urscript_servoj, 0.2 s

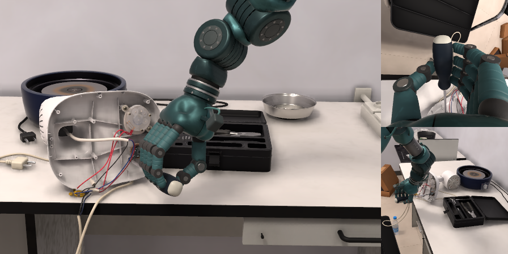R joints -34 41 106 -34 31 -59, 376 436 88, -31 37 -88, -29 84 46, 24, tips 0 -24 145, 35 19 146, 12 19 146, -12 18 146, -35 16 146. Camera -571 403 510, 94 -1 -33, 0 -100 2
servoj([-0.5875, 0.7200, 1.8460, -0.5944, 0.5448, -1.0319])
rq_move(206)
set_thumb([0.000, -0.024, 0.145])
set_index([0.035, 0.019, 0.146])
set_middle([0.012, 0.019, 0.146])
set_ring([-0.012, 0.018, 0.146])
set_little([-0.035, 0.016, 0.146])

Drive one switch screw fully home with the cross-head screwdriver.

servoj([-0.5289, 0.7470, 1.8694, -0.7017, 0.4761, -1.0561])
rq_move(236)
set_thumb([0.000, 0.004, 0.133])
set_index([0.035, 0.006, 0.142])
set_middle([0.012, 0.005, 0.140])
set_ring([-0.012, 0.007, 0.143])
set_little([-0.035, 0.005, 0.142])
